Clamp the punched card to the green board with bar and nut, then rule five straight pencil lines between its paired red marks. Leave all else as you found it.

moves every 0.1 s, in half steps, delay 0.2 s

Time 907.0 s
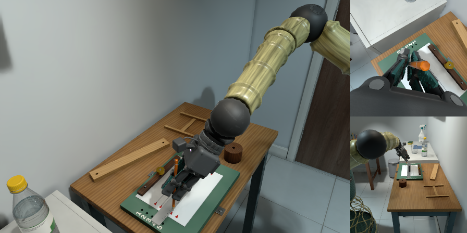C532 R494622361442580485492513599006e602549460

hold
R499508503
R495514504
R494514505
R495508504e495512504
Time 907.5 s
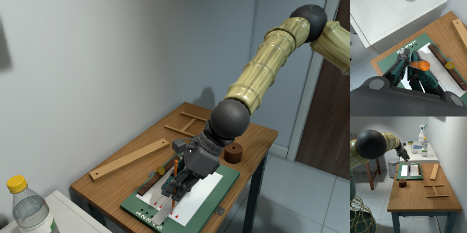C532 R494623362442580485492513599006e601549460

R496506502
R496506502
hold
hold
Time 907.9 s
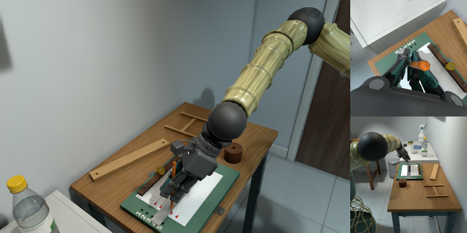C532 R492624362442580485492513599006e601551461

R498506501
R496506502
R498504505
R501504508
R507506515
R512506521
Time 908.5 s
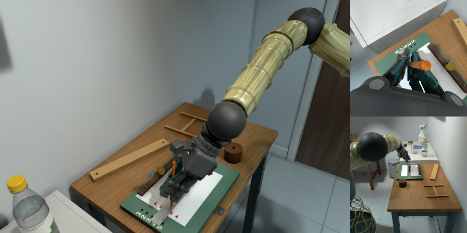C532 R492624363442580484492514599006e601551461

R515504524
R515506524
R514506522
R515506524
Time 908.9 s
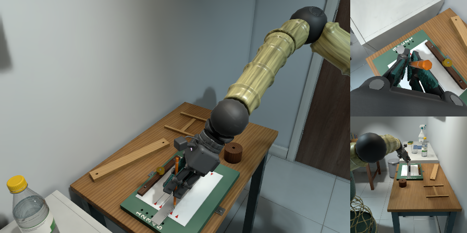C532 R495624366442580484492514599006e604551464

R515506524
R515506524
R514506522
R514506522
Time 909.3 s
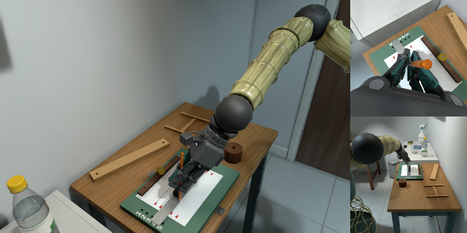C532 R498624371442580484492514599006e609550467

R515506524
R515506524
R515506524
R515506524
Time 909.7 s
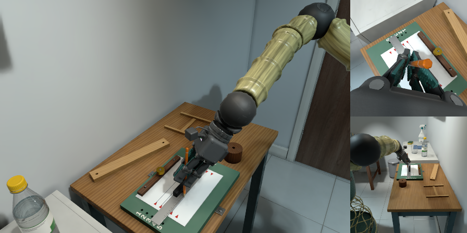C532 R501624375441580484492514599006e613549470

R515506524
R514506522
R514506522
R514506522
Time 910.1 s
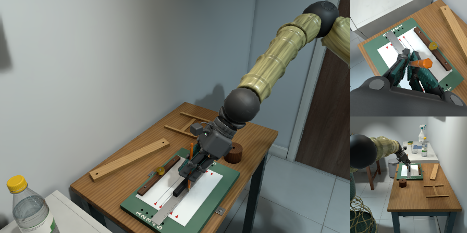C532 R505624380442580484492514599006e618549474

R515506524
R515506524
R515506524
R515506524
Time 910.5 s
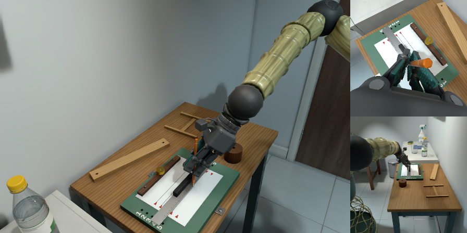C532 R508624384442580484492514599006e623549476

R514506522
R514506522
R515506524
R515506524
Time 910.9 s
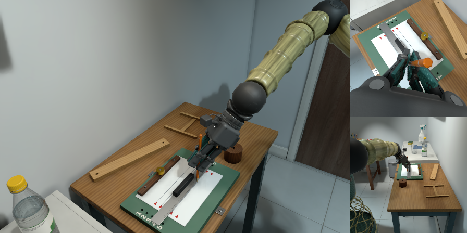C532 R512624389441579484492514599006e628548479

R515506524
R514506522
R514506522
R515506524
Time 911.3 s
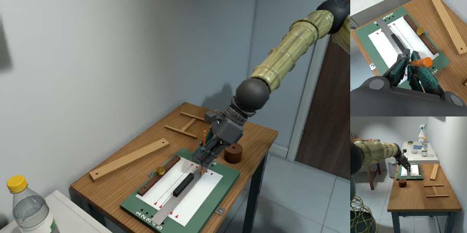C532 R515624394442579484492514599006e633548482

R513506523
R510506517
R505506511
hold
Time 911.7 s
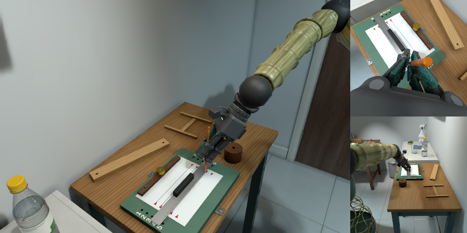C532 R518624398442580484492514599006e638549484

R499506503
hold
hold
R502492499
R506484499
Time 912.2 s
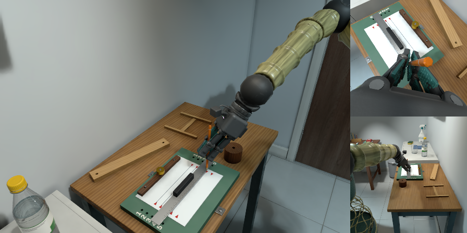C532 R519624399442580484492514599006e640549485

R512472501
R515468509
R525468517e538496511
R538472525e549502517
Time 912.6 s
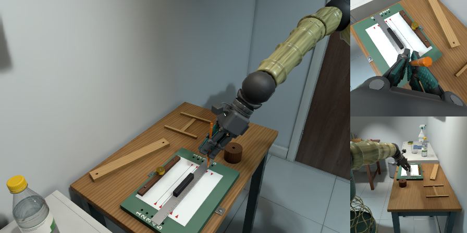C532 R520621399442580485492513599006e642546485

R547474531502506499500e559492515
R551476536504514500500e561482508
R549484535509522500500e552474498
R546492534511526500500
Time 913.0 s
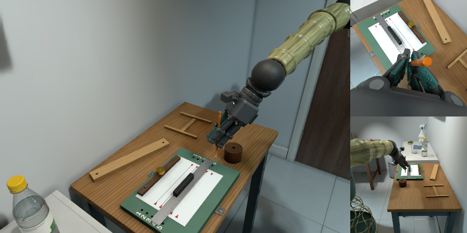C532 R528615405441580486494512599006e652545487

R543496533511530500500
R542496529511530500500
R538500525511526500500e515472484
R530506522510522498500e507482490
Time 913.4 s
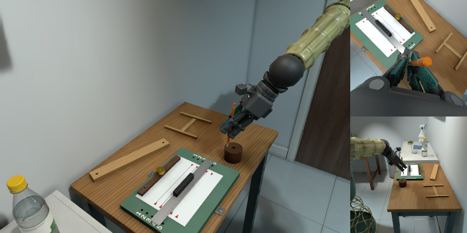C532 R538613412439580502512506599006e662539486

R517520512505514498500
R506526504
R500518500
R499506498
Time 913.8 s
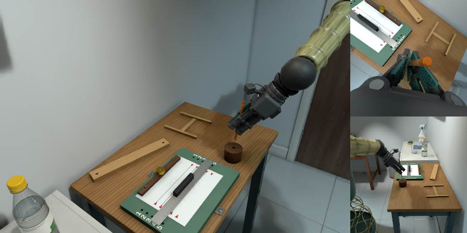C532 R545614417441579516527501596006e664535484

hold
hold
R500502500
R500504500
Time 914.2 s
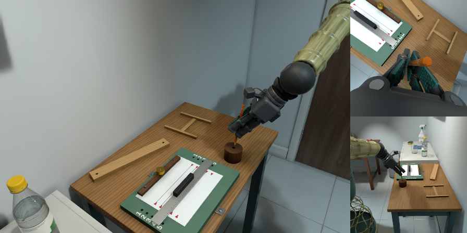C532 R545616417442579516527500596006e663536484

R497506499
R497508499
R498510501
R500512500
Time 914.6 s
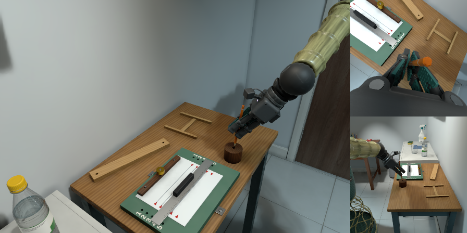C532 R545617417442579516527500596006e663536484

R500512500
R500510500
R498510501
R497510499
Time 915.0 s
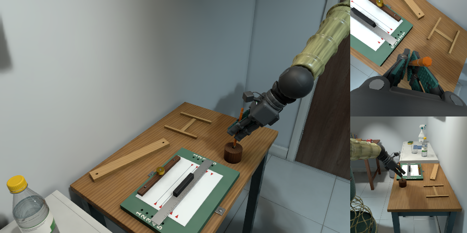C532 R544620417442579516527500596006e662537485

R497510499e494510505
R500510500
R500512500
R499512498
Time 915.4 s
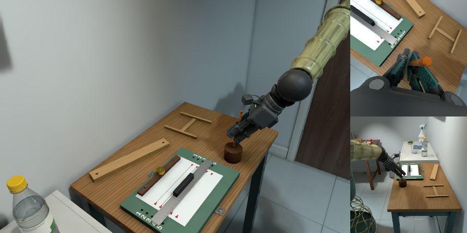C532 R544622417442580516527500596006e660538485

R499512498
R498512501
R498510501
R500510500
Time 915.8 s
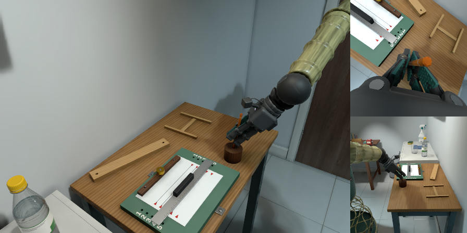C532 R544625417442579516527500596006e659539486

R500510500
hold
hold
R499500498
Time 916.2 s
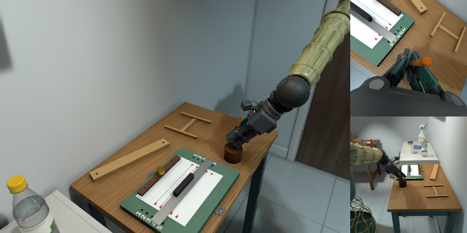C532 R544627417442579516527500596006e658540486

hold
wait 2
R500500500501500502534
hold
hold
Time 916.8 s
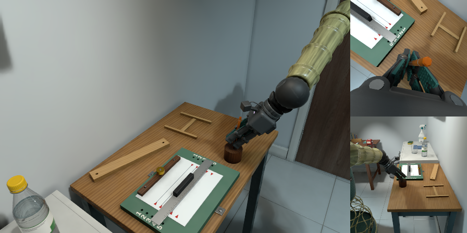C532 R544627417442579516527500596006e658540486

hold
hold
hold
R502488499500500500505
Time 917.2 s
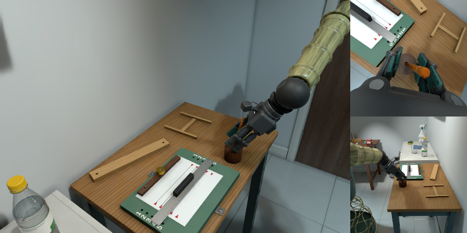C532 R544627417441579516527500596040e658540486

R504466498e515488495
R505442498500500500513e527478492
R505426498e534470487
R505416498500500500510e539466485
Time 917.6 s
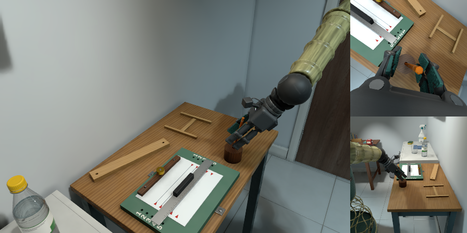C532 R544623417441579517527500596049e660539486

R507412497e536468484
R501416493500500500510e528470483
R492428486e509472481
R472446473499500498508e480472474
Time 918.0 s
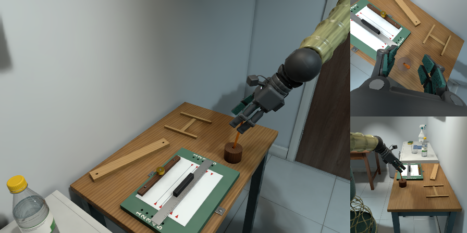C532 R546605416441579517527500596067e668532483

R450466457e445470466
R442492440502504499507e419468456
R448516429501512497500e405464444
R455534419499518498508e394464431
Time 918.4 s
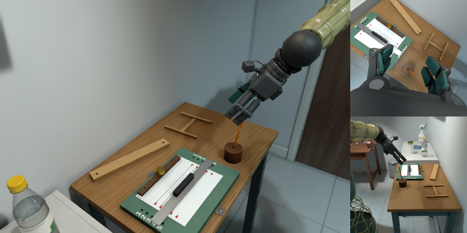C532 R538594409442580517528500596083e664526477

R456552412499522498500e383468421
R456568412499522498507e376480415
R458578416499522498500e375492414
R461580423499522498507e383502415
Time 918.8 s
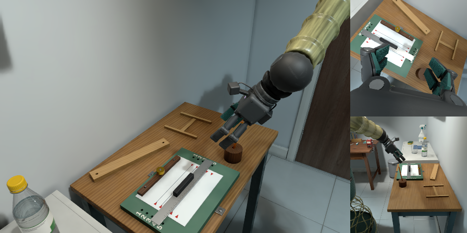C532 R528603392446581524541500591098e641518462

R466584430499522498500e390512418
R474574442500518500500e410518431
R481560458500512500500e434518451
R488538474e461514472
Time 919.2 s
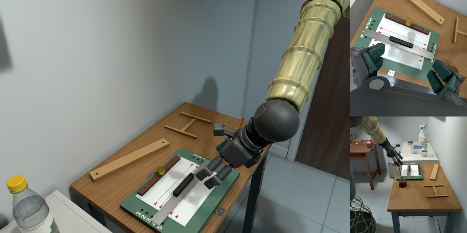C532 R520621376452582532556500583108e615518444

R495516489498502501500
hold
hold
hold
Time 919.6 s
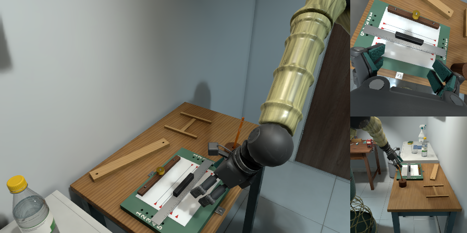C532 R518628371454582534559500580108e605521436

R500500500
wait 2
R483504510
R464510518500500500496
R447514528e480524509
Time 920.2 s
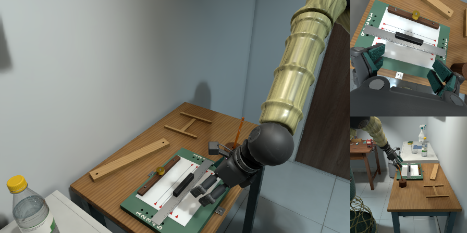C532 R517628371453582534559500581108e605521436

R439516534502500499495e477530513
R442518533e478530510
R451518527
R465518520
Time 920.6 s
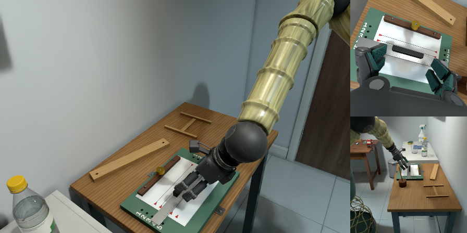C532 R506631378454582534559499580102e601526438

R478520514
R490514507
hold
hold
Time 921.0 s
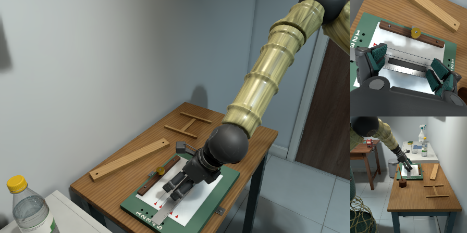C532 R499635382454582534559499580102e598530438

R502498499500498500460
R500500500500498500460
R500500500500500500460
R500500500500500500460
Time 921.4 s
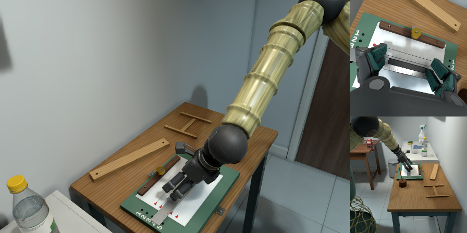C532 R499635382454582534559499581097e598530439

R499500498498500501490
R500500500498500501490
R500500500500500500490
hold
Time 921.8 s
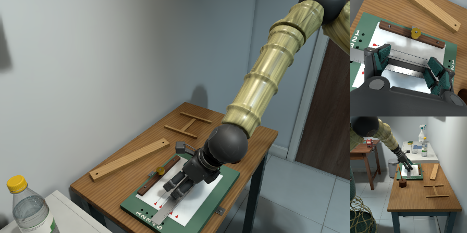C532 R499635382454582534559500581089e598530439

hold
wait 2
R499494498
R499488498e502500505
R500482500
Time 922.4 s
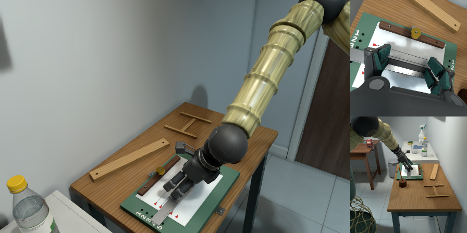C532 R499635382454582534559499581089e598530439

R501480497
R509484491
R518492487
R517500488
